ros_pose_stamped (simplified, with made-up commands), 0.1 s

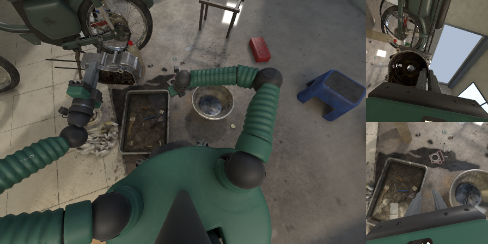R 555 -117 288, 35 7 -93, 21 -98 0, 34. L 551 180 616, 94 -34 3, -2 4 100, 8. Base. Head -17 69. Camera 87 -15 1056, 34 -11 -93, -29 -96 0
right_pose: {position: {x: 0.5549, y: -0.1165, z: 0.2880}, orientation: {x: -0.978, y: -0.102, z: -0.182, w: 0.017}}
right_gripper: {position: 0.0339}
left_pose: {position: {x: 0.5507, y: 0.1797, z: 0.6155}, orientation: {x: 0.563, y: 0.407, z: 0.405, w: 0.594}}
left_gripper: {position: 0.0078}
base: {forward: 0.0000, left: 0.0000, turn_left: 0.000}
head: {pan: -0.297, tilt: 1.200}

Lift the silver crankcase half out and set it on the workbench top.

right_pose: {position: {x: 0.5546, y: -0.1168, z: 0.2880}, orientation: {x: -0.978, y: -0.101, z: -0.182, w: 0.017}}
left_pose: {position: {x: 0.5511, y: 0.1791, z: 0.6366}, orientation: {x: 0.553, y: 0.409, z: 0.404, w: 0.603}}
left_gripper: {position: 0.0000}
